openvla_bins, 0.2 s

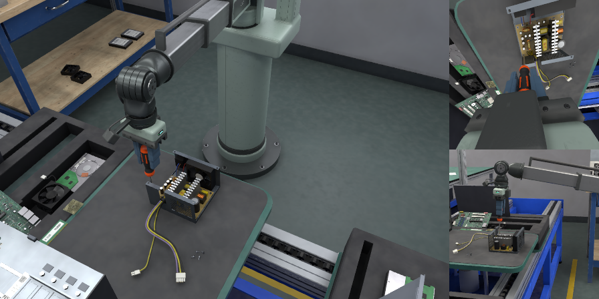R -189 25 914, -2 74 67, 88 33 -34, 27. Camera 855, -1 -70 -72

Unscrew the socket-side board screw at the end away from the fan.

128 128 128 128 128 128 1
